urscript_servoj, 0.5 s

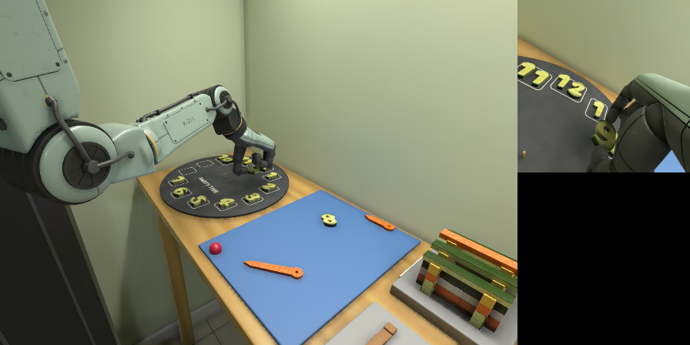R joints -84 -1 98 -19 -62 39, 171 498 914, -6 8 -100, 64 77 3, 23, tips 22 27 129, 22 86 130, 8 53 81, -13 50 71. Torso joints 827. Base. Camera 415 -185 1270, -28 85 -44, 95 32 0
servoj([-1.4643, -0.0144, 1.7027, -0.3261, -1.0876, 0.6843])
rq_move(203)
set_thumb([0.022, 0.027, 0.129])
set_index([0.022, 0.086, 0.130])
set_middle([0.008, 0.053, 0.081])
set_ring([-0.013, 0.050, 0.071])
set_torso([0.827])
set_base([0.000, 0.000, 0.0000])

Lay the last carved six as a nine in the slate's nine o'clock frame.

servoj([-1.7377, 0.1120, 1.5418, -0.3642, -1.0669, 0.8368])
rq_move(211)
set_thumb([0.022, 0.029, 0.128])
set_index([0.022, 0.083, 0.130])
set_middle([0.008, 0.053, 0.080])
